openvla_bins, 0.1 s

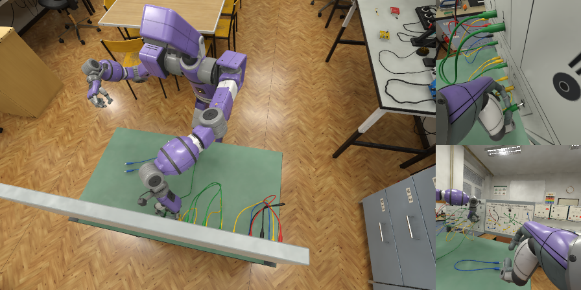R -554 -195 1041, 52 75 41, -19 57 -80, 9, tips 18 30 106, 18 65 108, 6 43 74, -10 40 66. L -209 281 808, -43 69 59, -90 -34 -25, 0, tips 18 -35 107, 22 -55 109, 7 -45 62, -10 -44 55. Base. Camera 1018, -4 -49 -87

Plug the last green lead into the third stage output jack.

128 128 128 128 128 128 24 128 128 128 128 128 128 128 128 128 128 128 128 128 128 128 128 128 128 0 128 130 129 127 127 129 128 128 128 128 128 128 128 128 128
